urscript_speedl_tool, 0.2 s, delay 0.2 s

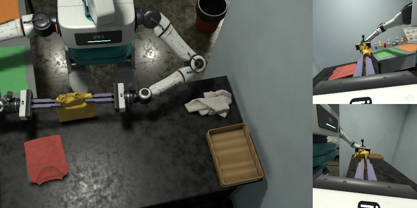R -313 1670 776, 100 0 8, 8 2 -100, 8. L -186 1673 803, -100 1 -10, -10 2 100, 7. Base. Camera 1882, 7 90 43, 100 -7 0

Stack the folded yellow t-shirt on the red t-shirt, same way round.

speedl(in_tool([0.050, 0.064, -0.075, -0.40, -0.08, 0.30]), a=5) # right
rq_move(243) # right
speedl(in_tool([0.047, -0.051, 0.089, 0.29, 0.00, -0.28]), a=5) # left
rq_move(245) # left
set_base([0.000, 0.000, 0.00])
